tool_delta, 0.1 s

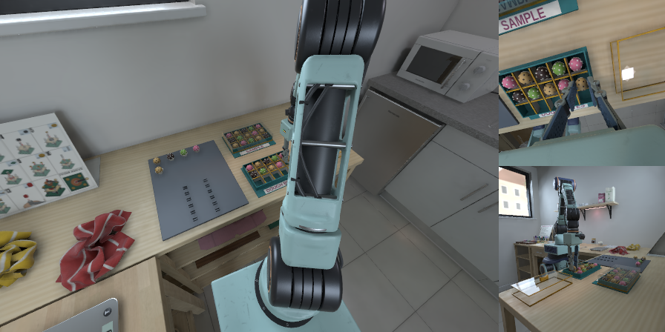R 171 567 554, 1 100 0, 89 -1 45, 27. Base. Camera 626, 0 75 66, 100 0 0

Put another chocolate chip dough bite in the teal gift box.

R500500507500500500499
